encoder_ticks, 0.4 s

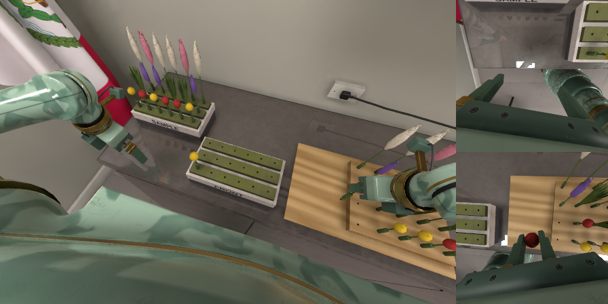R joints 93 69 -113 141 72 -78 89, 358 -248 205, 34 8 -94, 25 -97 1, 27. L joints -35 76 24 139 99 -101 59, 277 373 203, 6 -1 -100, -24 -97 0, 110. Torso joints 386. Base. Camera 114 21 641, 48 16 -86, 31 -95 0
3107,2832,759,3648,2870,1158,3057,27,1647,2916,2319,3627,3180,903,2721,110,386,0,0,2048

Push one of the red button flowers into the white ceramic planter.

3094,2602,801,3606,2913,1144,3035,22,1646,2915,2320,3627,3180,903,2720,110,386,0,0,2048
